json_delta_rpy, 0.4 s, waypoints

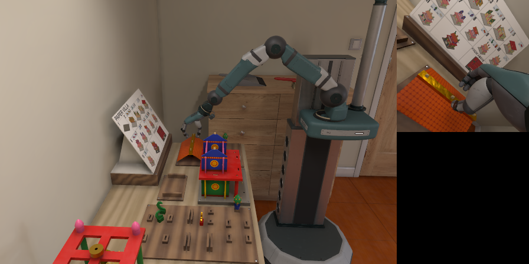R -2 -648 104, -6 -1 -100, -4 -100 1, 38, tips 15 20 124, 21 73 125, 4 73 125. Base. Camera 1347 -526 745, -91 -6 -42, -6 100 -1

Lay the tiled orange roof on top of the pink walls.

{"arm": {"position": {"x": -0.3, "y": 0.8, "z": -38.7}, "rotation": {"roll": 0.2, "pitch": 0.1, "yaw": 0.4}, "grip": 0.40, "thumb": {"thumb_x": 0.1, "thumb_y": -0.3, "thumb_z": 0.0}, "index": {"index_x": 0.0, "index_y": 0.2, "index_z": 0.0}, "middle": {"middle_x": 0.0, "middle_y": 0.2, "middle_z": 0.8}}}
